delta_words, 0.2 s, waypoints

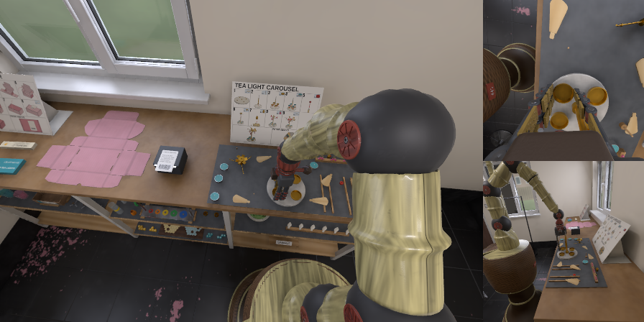R 156 807 406, 0 100 1, -6 -1 100, 44. Base. Camera 865, 0 82 57, 100 0 0

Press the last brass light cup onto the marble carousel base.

R down 5 away 1 tipaway 0 close 9 B500500500
